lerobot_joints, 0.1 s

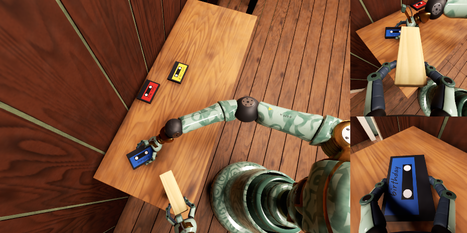R joints 83 13 -81 54 94 -30 65, 619 55 10, 50 67 -56, 80 -60 0, 59, tips 0 -37 97, 0 33 97. L joints 101 75 -83 126 -92 46 -81, 437 154 138, 54 -54 -64, -70 -71 0, 33, tips 0 25 96, 0 -19 96. Torso joints 205. Camera 448 114 730, 15 -32 -93, -93 -38 -2
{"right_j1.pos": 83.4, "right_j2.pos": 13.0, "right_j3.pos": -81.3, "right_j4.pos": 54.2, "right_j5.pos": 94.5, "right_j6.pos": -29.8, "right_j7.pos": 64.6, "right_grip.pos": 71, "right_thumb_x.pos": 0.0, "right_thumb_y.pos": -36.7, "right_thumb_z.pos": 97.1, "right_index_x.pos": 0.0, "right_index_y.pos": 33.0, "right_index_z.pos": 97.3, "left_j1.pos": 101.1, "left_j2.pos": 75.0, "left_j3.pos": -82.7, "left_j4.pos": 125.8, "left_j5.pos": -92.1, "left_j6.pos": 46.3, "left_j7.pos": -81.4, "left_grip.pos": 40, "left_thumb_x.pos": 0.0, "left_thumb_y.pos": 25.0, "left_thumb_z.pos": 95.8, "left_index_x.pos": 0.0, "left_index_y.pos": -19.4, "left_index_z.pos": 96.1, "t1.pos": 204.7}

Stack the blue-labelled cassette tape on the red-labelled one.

{"right_j1.pos": 83.6, "right_j2.pos": 13.1, "right_j3.pos": -81.3, "right_j4.pos": 54.4, "right_j5.pos": 94.3, "right_j6.pos": -29.9, "right_j7.pos": 64.9, "right_grip.pos": 52, "right_thumb_x.pos": 0.0, "right_thumb_y.pos": -10.7, "right_thumb_z.pos": 93.1, "right_index_x.pos": 0.0, "right_index_y.pos": 0.0, "right_index_z.pos": 88.3, "left_j1.pos": 101.1, "left_j2.pos": 75.0, "left_j3.pos": -82.7, "left_j4.pos": 125.8, "left_j5.pos": -92.1, "left_j6.pos": 46.3, "left_j7.pos": -81.4, "left_grip.pos": 23, "left_thumb_x.pos": 0.0, "left_thumb_y.pos": -5.1, "left_thumb_z.pos": 83.1, "left_index_x.pos": 0.0, "left_index_y.pos": 19.8, "left_index_z.pos": 71.0, "t1.pos": 204.7}
